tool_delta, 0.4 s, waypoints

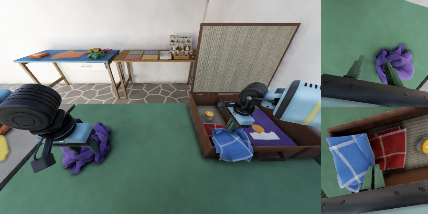R 342 433 329, -1 100 0, -1 0 100, 3. L -252 347 178, 0 100 9, -100 0 -1, 50. Base. Head 0 41. Camera 1378, 0 66 75, 100 0 0

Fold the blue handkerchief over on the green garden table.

R506472435500500500497 E500500
